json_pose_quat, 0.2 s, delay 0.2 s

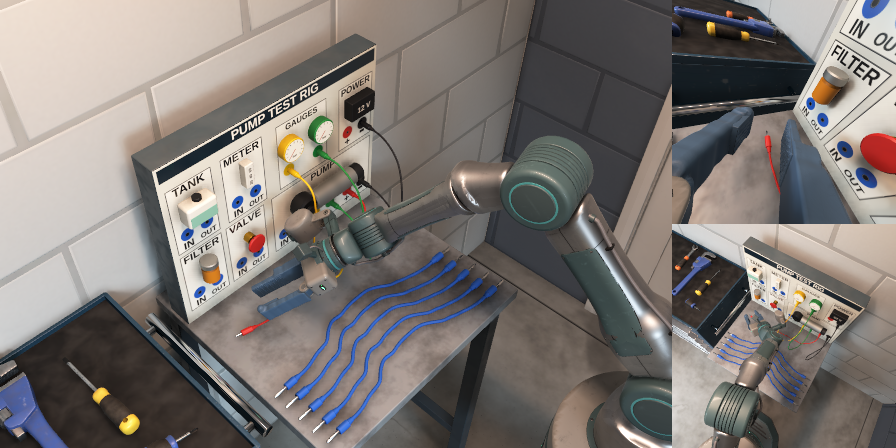R 672 330 986, 45 74 -50, 86 -50 3, 39. Base. Camera -77 804 2057, 53 -47 -71, -67 -75 0
{"arm": {"position": [0.672, 0.330, 0.986], "rotation": [0.239, -0.745, -0.439, -0.442], "gripper": 0.039}, "base": [0.000, 0.000, 0.000]}

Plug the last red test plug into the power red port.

{"arm": {"position": [0.680, 0.363, 0.938], "rotation": [0.277, -0.667, -0.455, -0.521]}}
